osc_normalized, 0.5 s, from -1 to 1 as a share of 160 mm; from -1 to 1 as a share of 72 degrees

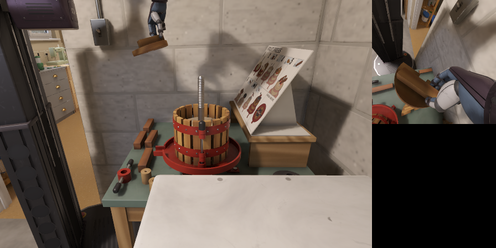R 396 -41 429, 13 -37 -92, -27 88 -39, 17, tips 13 24 104, 20 54 105, 5 54 105, -8 36 47, -18 35 43. Base. Camera 239 -871 423, 27 89 -38, 95 -30 -3

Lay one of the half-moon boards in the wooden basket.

[0.179, -0.215, -0.065, -0.067, 0.048, 0.386, 0.95, 0.000, 0.000, 0.000, 0.000, 0.000, 0.000, 0.000, 0.000, 0.000, 0.000, 0.000, 0.000, 0.000, 0.000, 0.000, 0.000, 0.000, 0.000]
